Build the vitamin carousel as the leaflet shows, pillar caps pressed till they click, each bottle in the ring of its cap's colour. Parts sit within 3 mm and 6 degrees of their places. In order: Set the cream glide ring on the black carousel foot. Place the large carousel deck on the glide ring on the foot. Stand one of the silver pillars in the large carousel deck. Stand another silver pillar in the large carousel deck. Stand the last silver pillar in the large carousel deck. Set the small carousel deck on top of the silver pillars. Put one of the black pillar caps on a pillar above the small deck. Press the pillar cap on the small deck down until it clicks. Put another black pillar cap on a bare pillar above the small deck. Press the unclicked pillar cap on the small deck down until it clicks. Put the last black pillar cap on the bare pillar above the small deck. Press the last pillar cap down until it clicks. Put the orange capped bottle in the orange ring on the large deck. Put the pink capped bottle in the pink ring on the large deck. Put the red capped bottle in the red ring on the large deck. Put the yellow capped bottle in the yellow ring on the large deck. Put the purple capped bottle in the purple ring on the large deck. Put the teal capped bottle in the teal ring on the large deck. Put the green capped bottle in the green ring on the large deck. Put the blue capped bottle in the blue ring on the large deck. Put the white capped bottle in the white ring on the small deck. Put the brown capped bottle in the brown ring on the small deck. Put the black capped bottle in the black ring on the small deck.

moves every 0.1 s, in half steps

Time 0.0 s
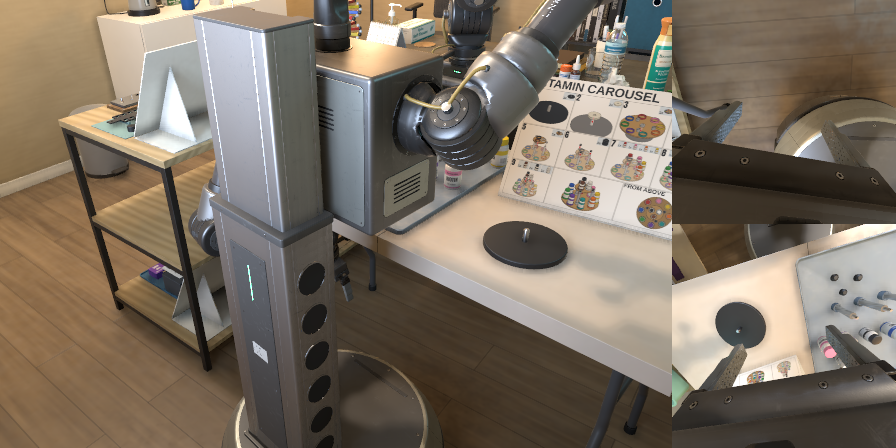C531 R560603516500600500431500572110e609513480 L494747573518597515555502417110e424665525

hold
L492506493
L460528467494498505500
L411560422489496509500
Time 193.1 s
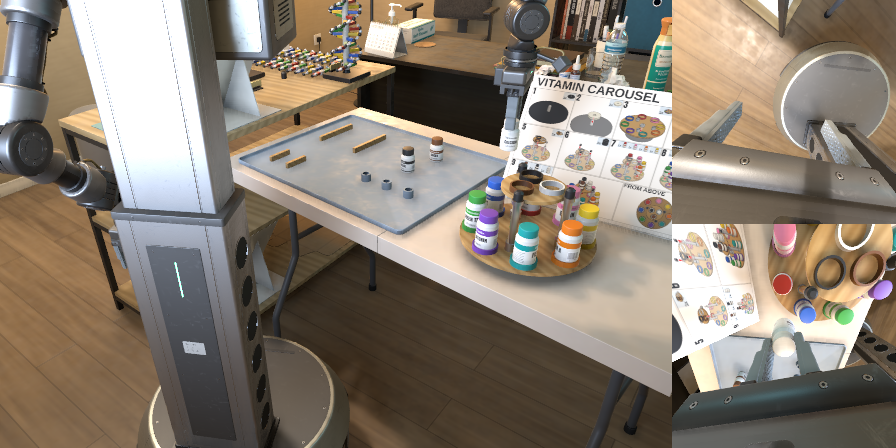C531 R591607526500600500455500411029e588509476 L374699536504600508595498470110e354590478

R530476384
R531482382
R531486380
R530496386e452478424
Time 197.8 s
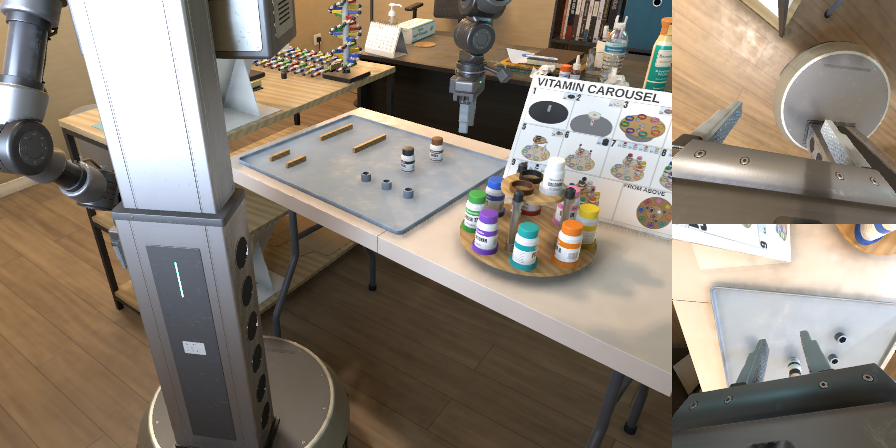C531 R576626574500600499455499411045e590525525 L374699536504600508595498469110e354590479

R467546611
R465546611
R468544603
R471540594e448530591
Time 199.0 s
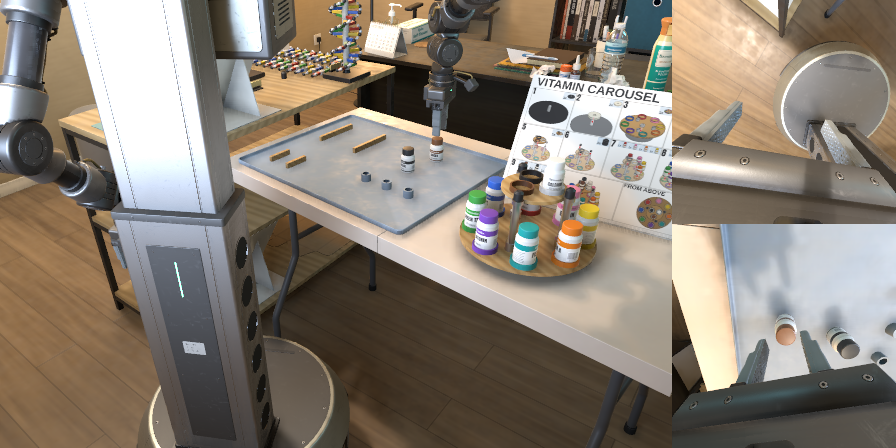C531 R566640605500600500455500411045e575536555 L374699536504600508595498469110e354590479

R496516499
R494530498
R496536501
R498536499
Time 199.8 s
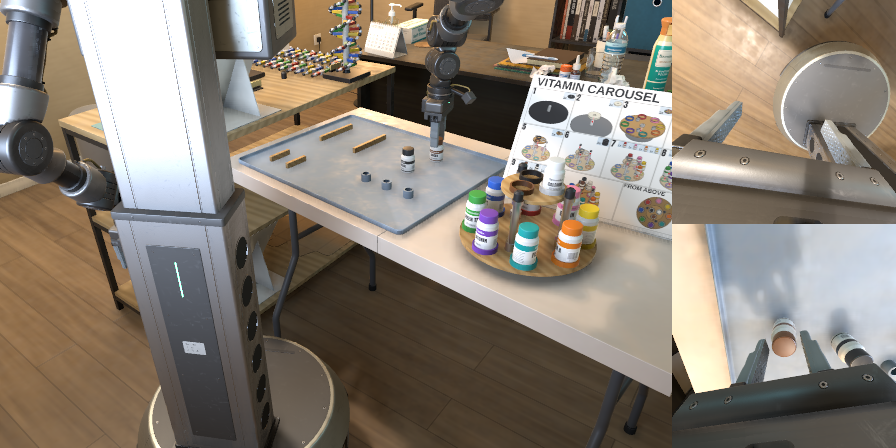C531 R565648605500600500455500411045e572541557 L374699535504600508595498469110e354590479

R500500500501500498479
hold
hold
hold
R501498498
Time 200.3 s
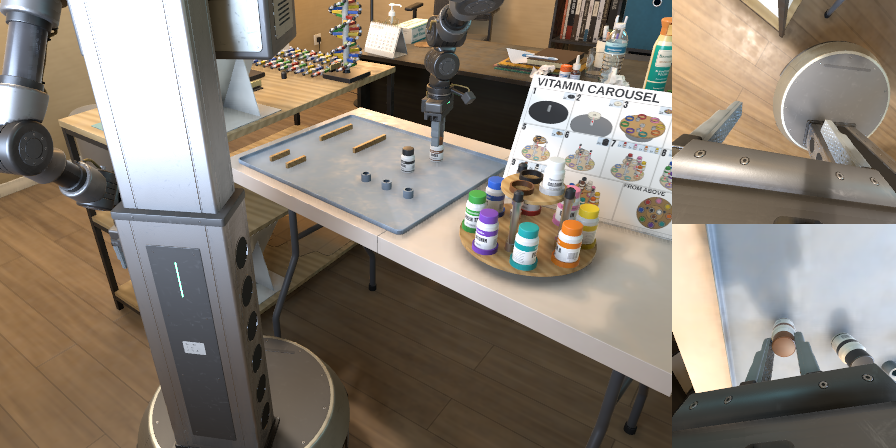C531 R565648605501600500455501411029e572541557 L374699536504600508595498470110e354590479

R500488492
R500476479500500500492
R503462451
R508454421
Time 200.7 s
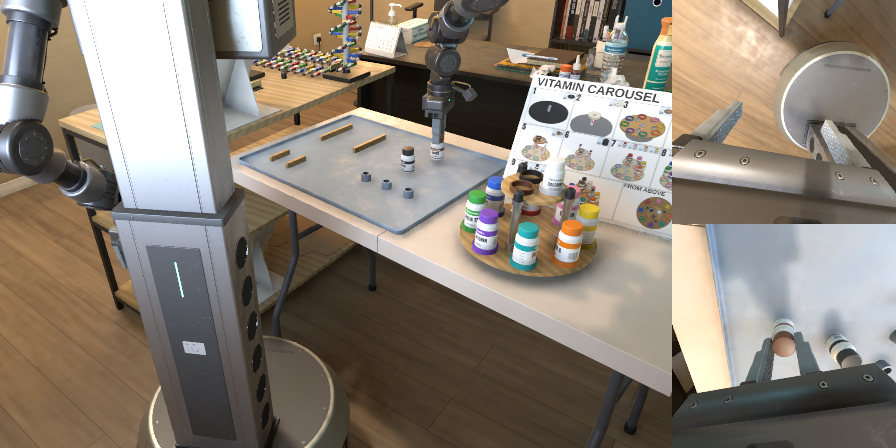C531 R565645601501600500455501411029e576539553 L374699536504600507595498470110e354590479

R512450395499500502504
R513450385
R512454380e549454392
R512456380e540454391
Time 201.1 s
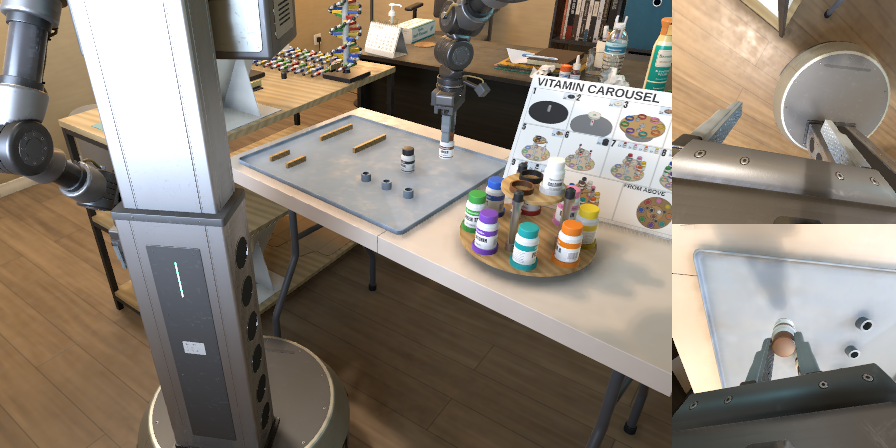C531 R568635580501600500455501411029e587531533 L374699535504600508595499469110e354590479

R512456380e533454387
R515456379
R517456380
R519458380
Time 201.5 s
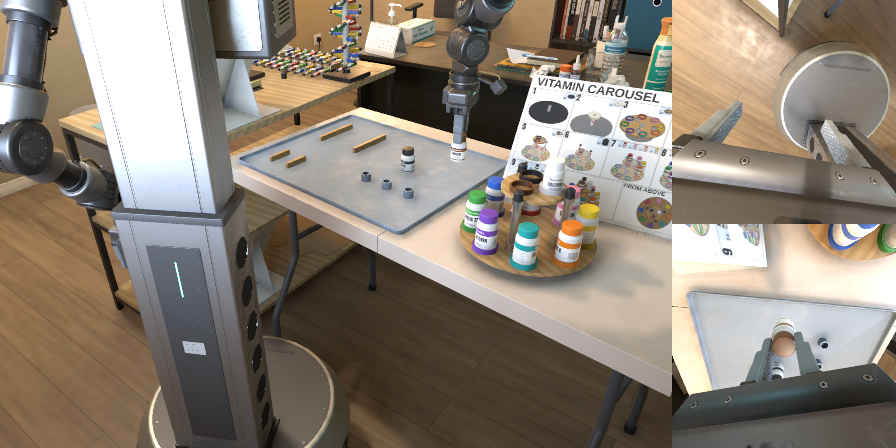C531 R571627557500600500455501411029e592523511 L374699536504600508595498470110e354590479

R521458381
R521456381
R523454381
R524456382e472450370
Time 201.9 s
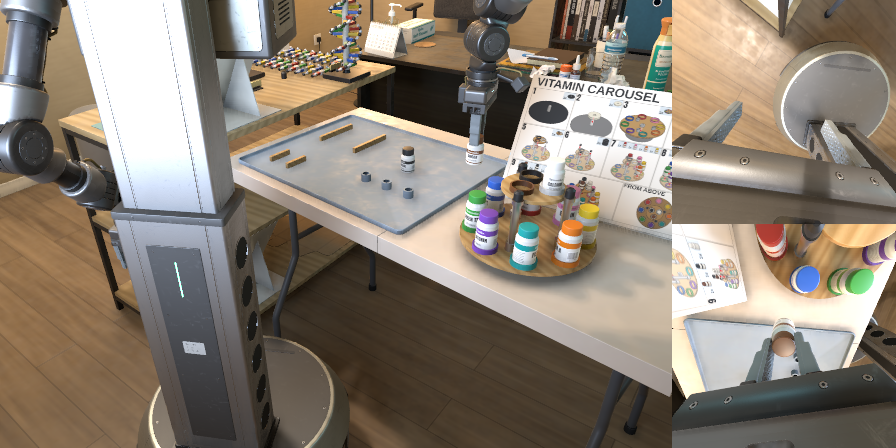C531 R575619535500600500455500411029e591513488 L374699536504600508595498470110e354590479

R526456383
R528458383
R529458381
R529462381
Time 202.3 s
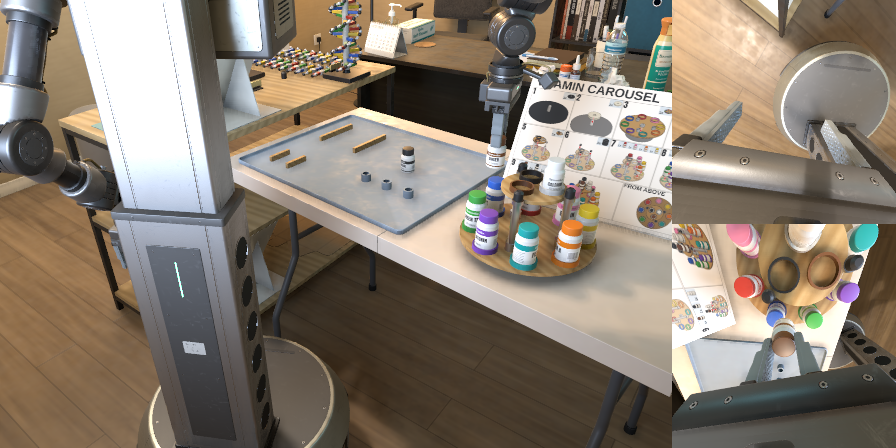C531 R580612515500600500455500411029e582503464 L374699535504600508595499470110e354590479

R527474387e436460402
R527488395
R521506427
R513518458
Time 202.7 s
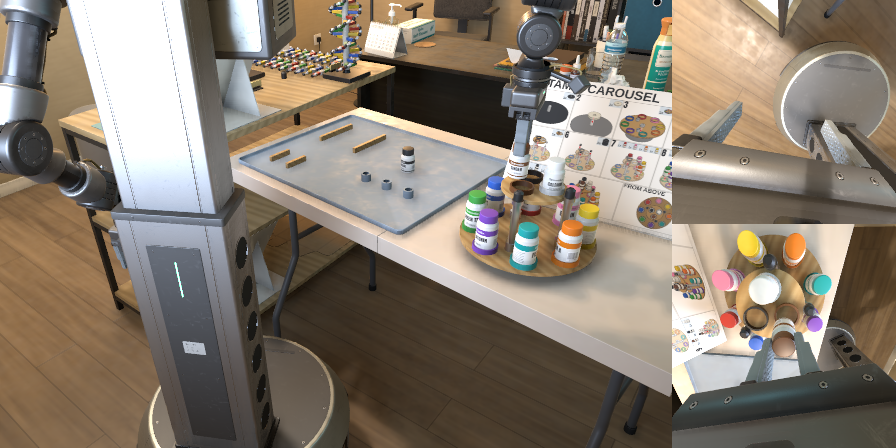C531 R586608492500600500455500411029e572497449 L374699535504600508595498470110e354590479

R504518487
hold
hold
hold
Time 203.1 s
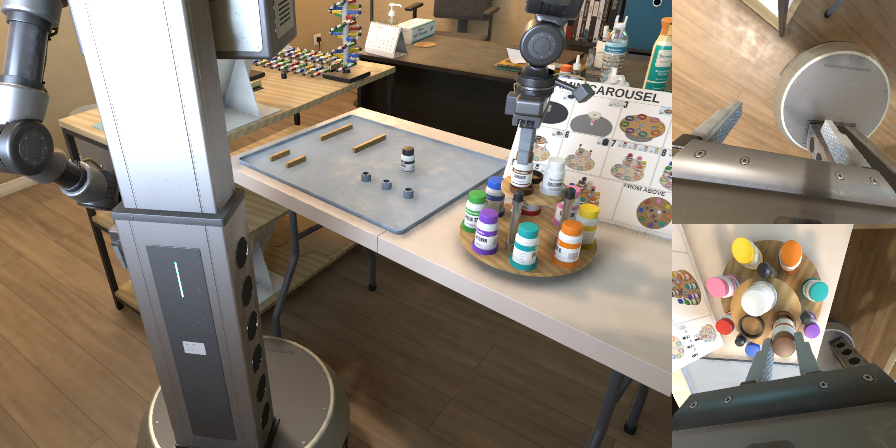C531 R587610491500600500455500411029e572498448 L374699536504600508595499470110e354590479

hold
R502500501
R506502500
R506506500501500498500
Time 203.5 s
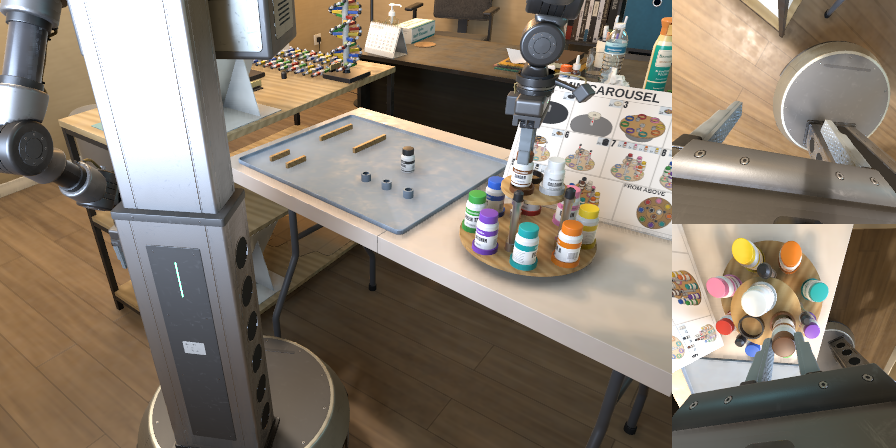C531 R587610491500600500455500411029e572498448 L374699535504600508595498469110e354590479

R504510499
R500512500
R500512500
R500512500500500500512
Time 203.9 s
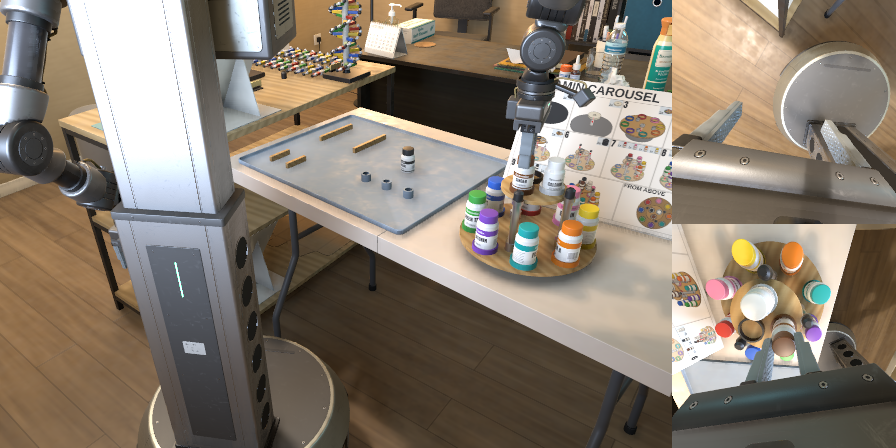C531 R587612490501600500455501411029e573499449 L374699535504600508595498469110e354590479

R500508500
R500504500
hold
hold
hold
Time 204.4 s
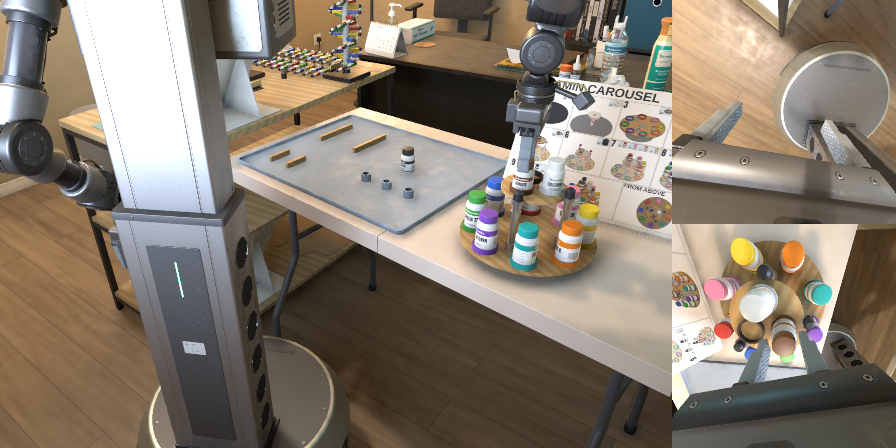C531 R588613491501600500455501411041e573499449 L374699535504600508595498470110e354590479

R500486500
R497472501
R491460516
R482458536500496500500
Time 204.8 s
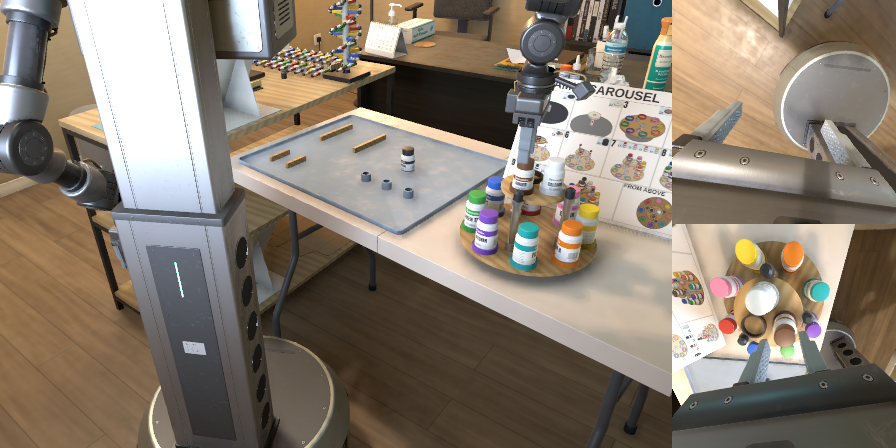C531 R587609491501600500455501411041e572497449 L374699535504600508595499469110e354590479

R472474571500492500500e524506531
R462494595500490500500
R455514616500488500500
R453522615499488502504
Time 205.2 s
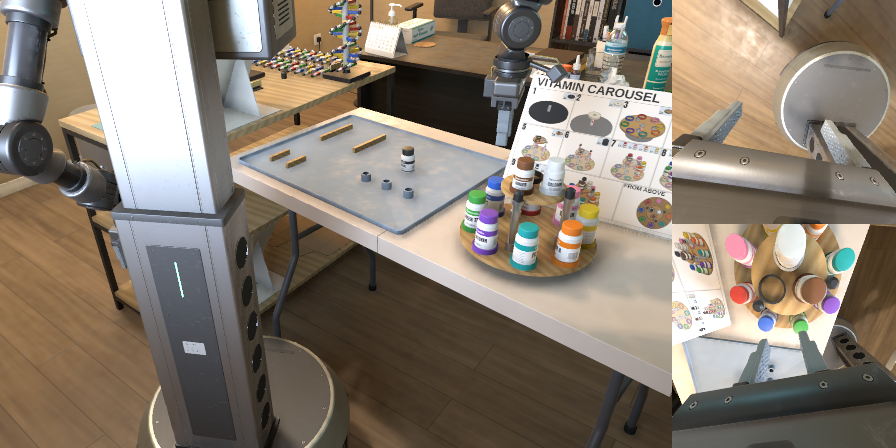C531 R579607510501600500461501408041e579500458 L374699535504600508595499470110e354590478

R451528615499486502500
R450528614500488500500
R450532612500488500500
R452534613500488500500
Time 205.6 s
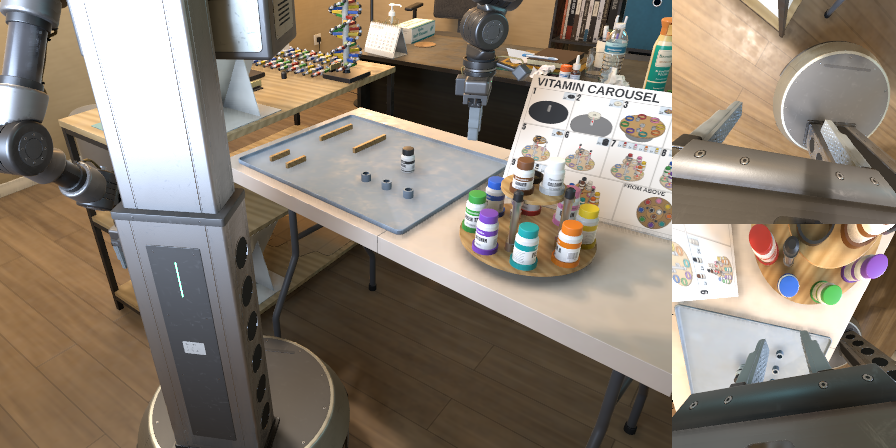C531 R570613531501600500469500405045e589509481 L374699535504600508595498469110e354590478

R455538612500486500500
R453540609500486500500
R453542609500488500500
R453544609500488500500e495548630
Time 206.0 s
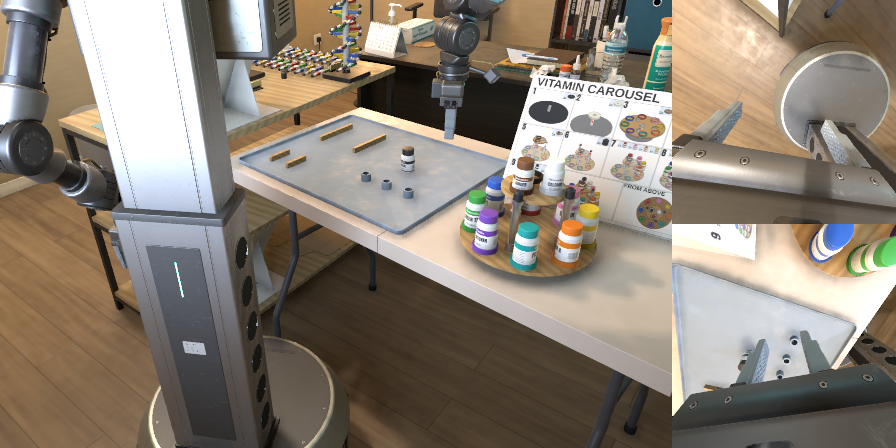C531 R561621552500600500477500403045e592521506 L374699536504600508595499469110e354590478

R453546609502488501500
R454548607502488501500
R453550605500488500500
R454552605500488500500
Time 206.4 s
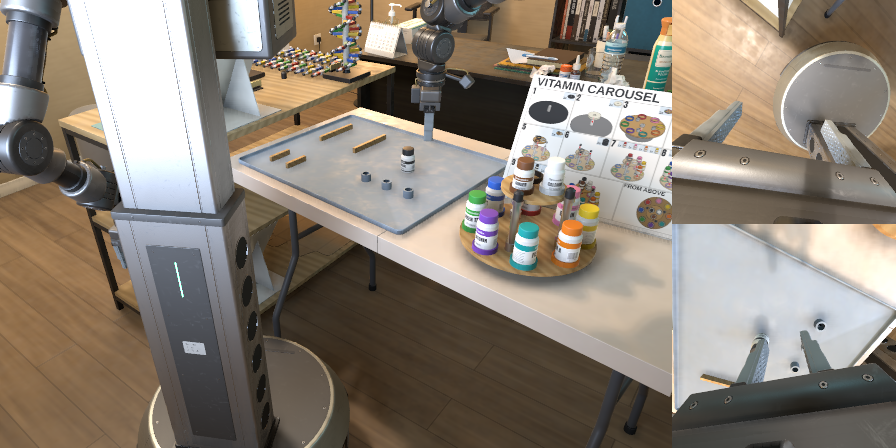C531 R552630572500600500485500401045e588530529 L374699536504600508595499469110e354590479

R456550599500488500500
R462546589502488501500
R471536564
R483526541503494499500
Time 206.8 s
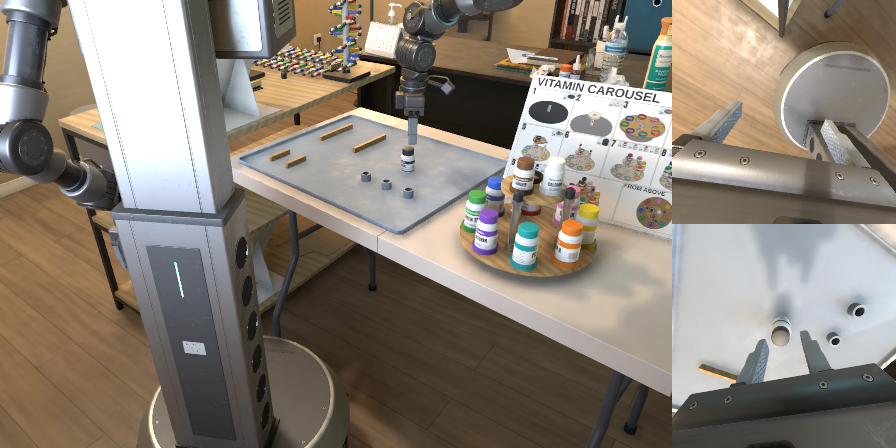C531 R545638588500600500492500400045e580538546 L374699536504600507595498470110e354590479

R493514517501498498500
hold
hold
hold
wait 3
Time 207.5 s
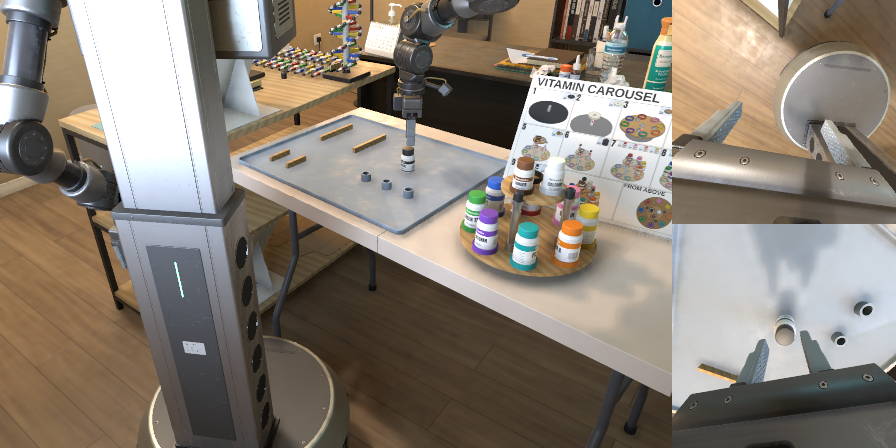C531 R545640589500600501492501400045e578539548 L374699536504600508595498470110e354590479

hold
R498508499
R496516499
R496532499499500502500
R496540501
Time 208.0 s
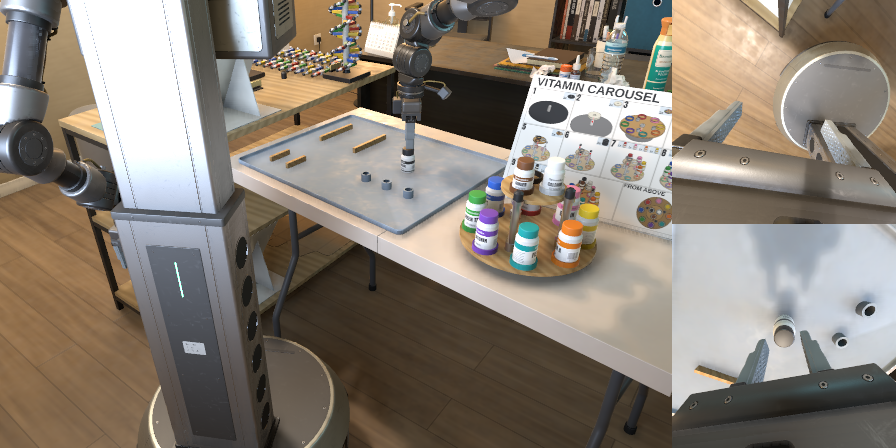C531 R544643589500600500492500400045e577541549 L374699536504600508595498470110e354590479

R498538499
R498526499
R500512500
hold
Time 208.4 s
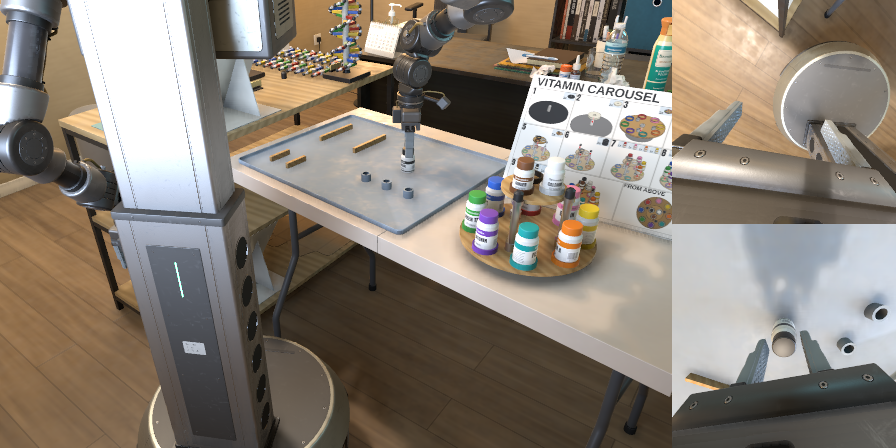C531 R544648589499600500492500400045e576544549 L374699536504600508595498470110e354590479

hold
R500500500500500500479
hold
hold
hold
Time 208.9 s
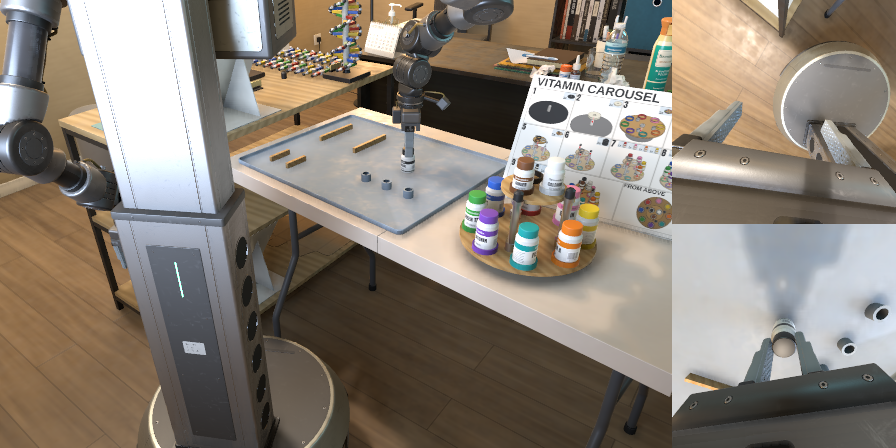C531 R544648589499600500492500400030e576544549 L374699536504600508595498470110e354590479

hold
hold
R501498498500500500492
R504490493e507486498
R512480483500500500504
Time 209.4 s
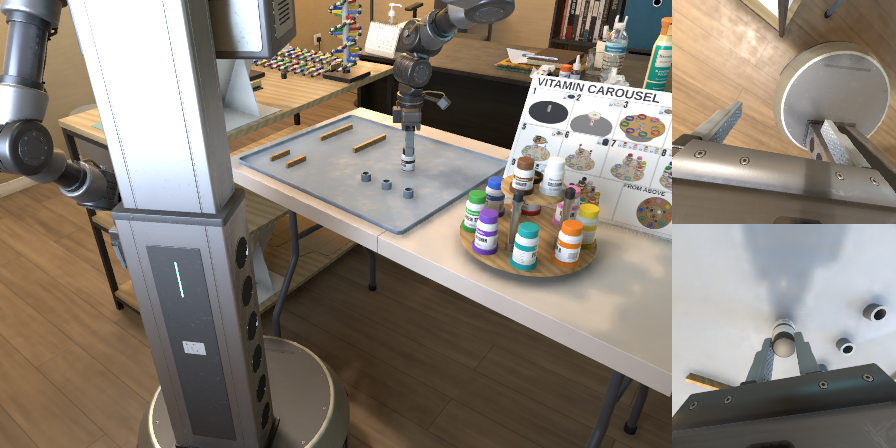C531 R544647588499600500492500400028e576544549 L374699536504600508595498470110e354590479

R525466462
R535454442
R545442424
R549438417
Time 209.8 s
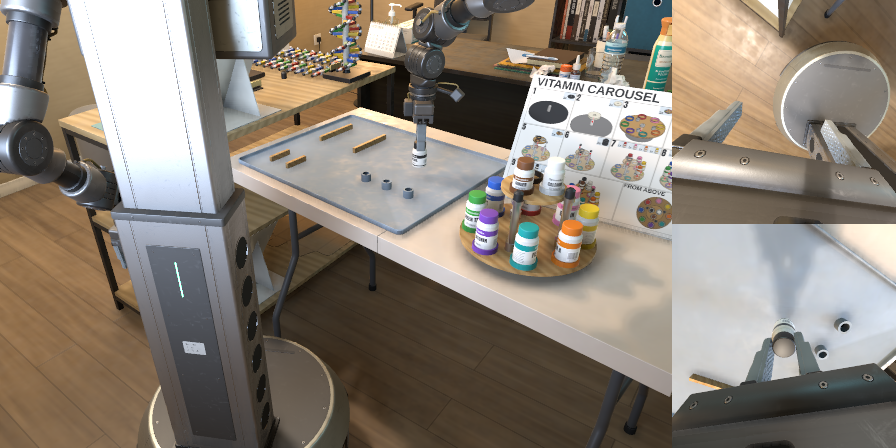C531 R551638577500600501492501400029e583537539 L374699536504600508595498469110e354590479

R553436412
R553438412
R553440410
R554442408
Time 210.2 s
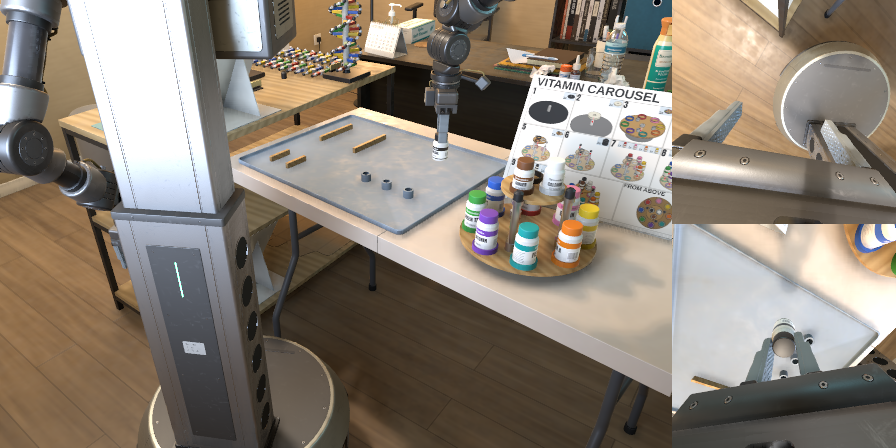C531 R560628563500600501492501400029e590527519 L374699536504600508595498470110e354590479

R556444409
R557444407
R554448408
R555452406
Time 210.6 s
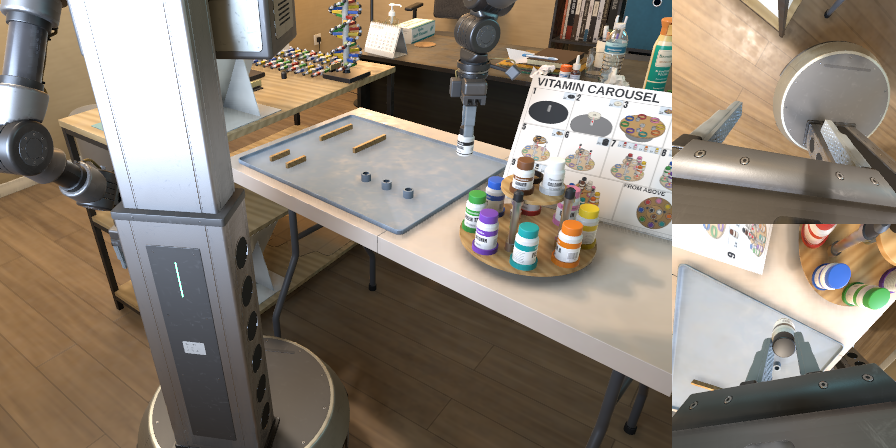C531 R571618545500600501492500400029e592517497 L374699535504600508595499470110e354590479

R555454406
R556458402e473456387
R556462400
R556468400
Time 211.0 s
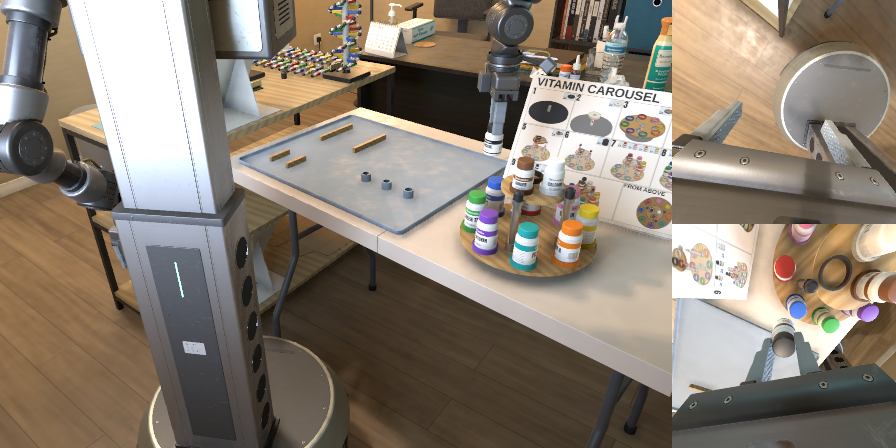C531 R583609524499600501492500400029e587508475 L374699535504600508595498470110e354590479

R557472398
R556478400
R551492411e465476439
R539506428e474490456
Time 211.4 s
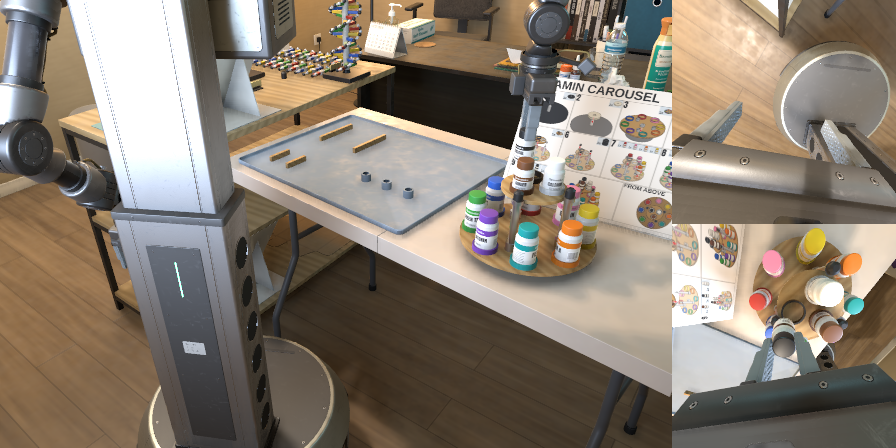C531 R593606506499600500492500400029e580500459 L374699535504600508595498469110e354590479

R524520457
R510526480
R503520497
hold
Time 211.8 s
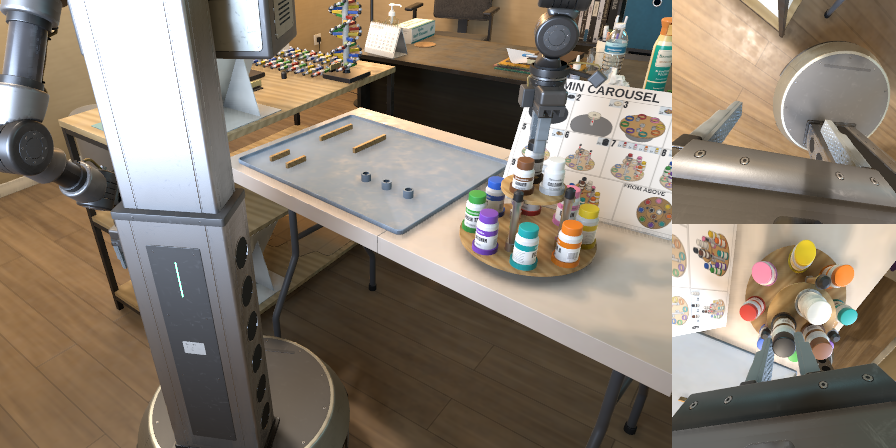C531 R596610502499600500492500400029e579501457 L374699536504600508595499470110e354590479

hold
hold
hold
hold
R499500502
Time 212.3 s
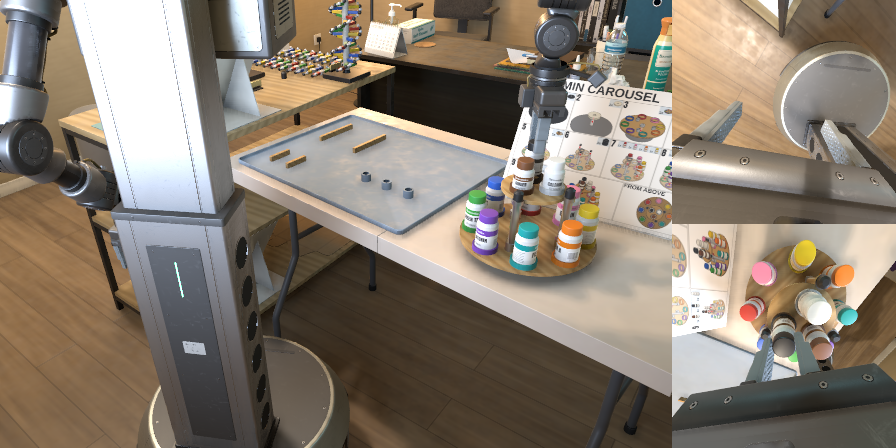C531 R596610502500600500492500400029e579501458 L374699535504600508595498469110e354590479

R497500501
R497500501
hold
hold
hold
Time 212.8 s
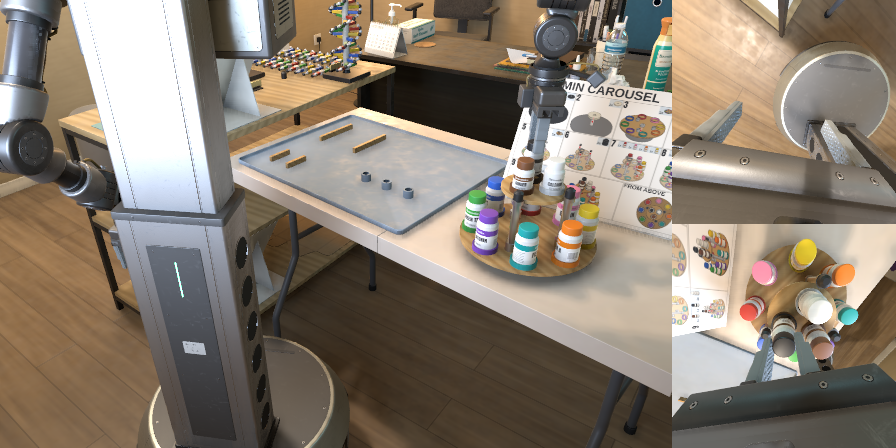C531 R595610502500600500492500400029e579501458 L374699535504600508595498470110e354590479

R502504501498500499500
R502508501
R500512500
R500512500
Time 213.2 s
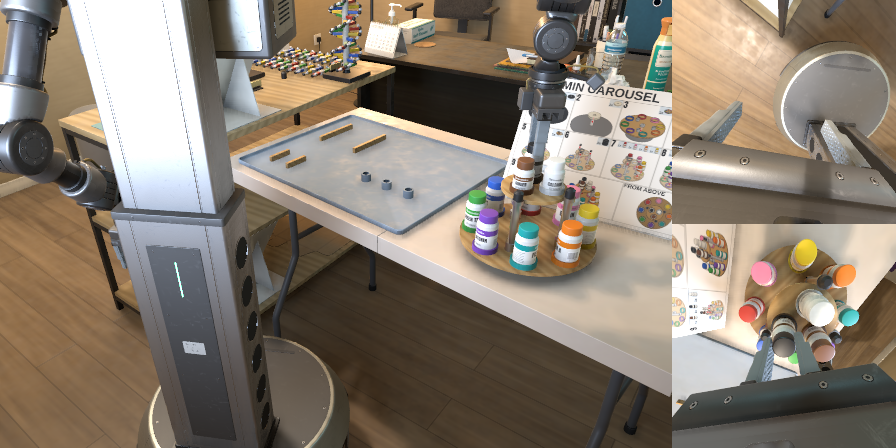C531 R596611503500600499492499400029e580502459 L374699536504600508595498470110e354590479

R500512500
R500512500500500500512
R498508499
hold
